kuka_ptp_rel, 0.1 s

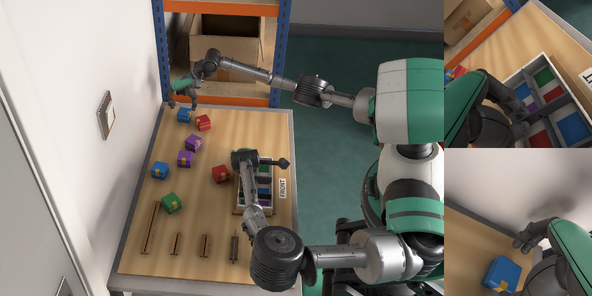R joints 81 32 -41 50 47 -69 7, 744 -345 74, -1 0 -100, 100 -3 -1, 60, tips 15 10 124, 24 84 125, 6 84 125, -10 40 66, -22 39 59. L joints 110 27 -104 103 102 -38 -11, 461 -92 54, 2 -7 -100, -15 99 -7, 0, tips 15 -38 124, 23 -52 126, 6 -52 125, -10 -43 56, -22 -42 50. Torso joints 181. Base. Camera 345 778 1016, 16 -70 -70, -97 -23 1

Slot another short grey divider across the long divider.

R: GRIP(59.4)
